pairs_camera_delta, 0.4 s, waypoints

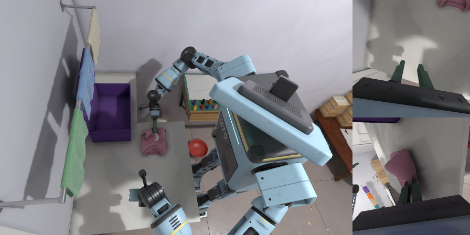R -130 78 1270, 1 100 6, -17 -6 98, 6. L -170 344 932, -41 31 86, 91 12 39, 34. Base. Camera 1139, 13 -55 -82

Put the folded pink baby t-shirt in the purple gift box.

R: position x=-2 y=-3 z=+7 rotation rx=-8.0 ry=+0.0 rz=-1.3 grip=-1 | L: position x=+0 y=+0 z=+0 | base forward=+0 left=+0 turn_left=+0.0
